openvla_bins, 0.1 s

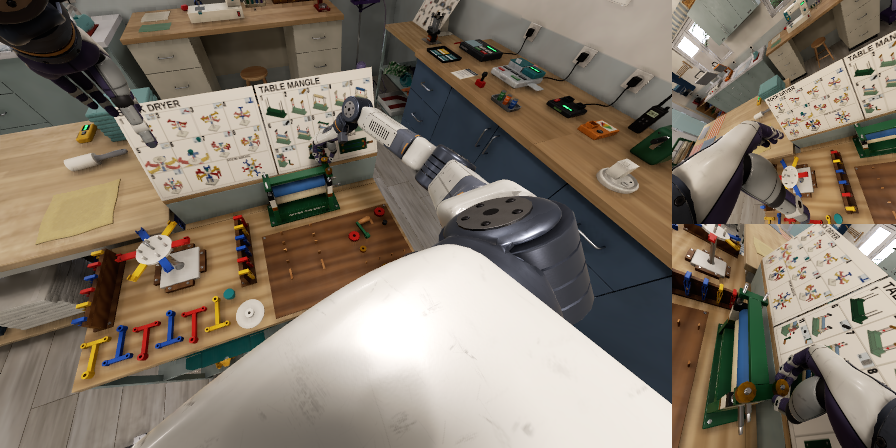R -41 -239 830, 1 54 84, -97 -22 14, 16, tips 15 32 124, 24 64 125, 6 63 125, -10 43 56, -22 41 51. L -317 -165 361, 0 54 84, 63 66 -42, 96, tips 15 12 123, 21 -106 124, 4 -106 125, -13 -107 122, -28 -104 102. Base. Head -39 57. Camera 783, 0 -54 -84

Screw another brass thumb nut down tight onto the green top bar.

128 128 128 128 139 146 4 128 128 128 128 128 128 128 128 128 128 128 128 128 128 128 128 128 128 128 128 128 255 128 128 128 128 128 128 128 128 128 128 128 128 128 128 128 128 128 128 128 128
